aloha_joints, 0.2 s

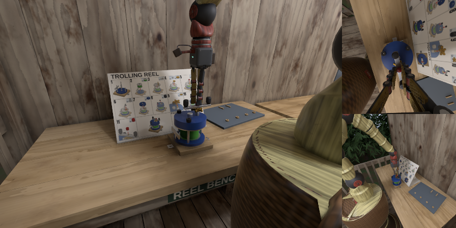R joints 0 -7 35 116 0 36 115, 425 4 184, 0 0 -100, 91 -42 0, 14. Torso joints 280. Camera 9 408 361, 77 -52 -38, -56 -83 -1
[-0.005, -0.127, 0.608, 2.028, 0.003, 0.626, 2.004, 0.10, 0.280]

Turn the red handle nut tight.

[-0.002, -0.128, 0.607, 2.029, 0.012, 0.625, 2.473, 0.18, 0.280]
